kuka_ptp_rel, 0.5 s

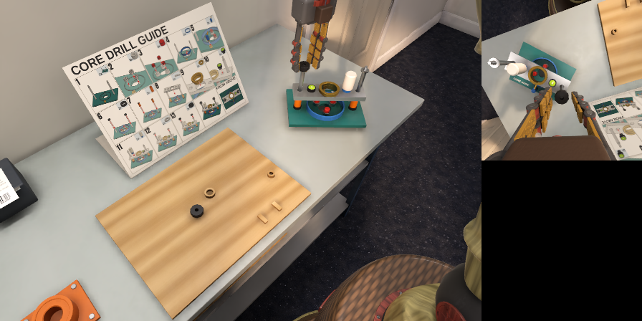R joints 31 22 21 74 0 64 165, 597 -336 179, 0 0 -100, 28 96 0, 43. Torso joints 131. Camera 170 294 700, 46 -42 -78, -69 -72 -1

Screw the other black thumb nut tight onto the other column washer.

PTP_REL {A1 -0.71, A2 -1.90, A3 -0.68, A4 0.61, A5 0.14, A6 1.86, A7 -1.59}
GRIP(48.1)
